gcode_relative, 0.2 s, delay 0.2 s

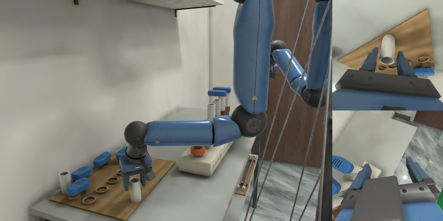R 489 -398 314, 65 -29 -71, -40 -91 0, 94. L 345 441 70, 37 -8 -93, 21 98 0, 49. Base. Camera -384 793 542, 80 -54 -27, -57 -82 -5

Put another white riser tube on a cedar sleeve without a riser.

T2 G91 G1 X0.0 Y0.0 Z0.0 A0.0 B0.0 C0.0 S26.0
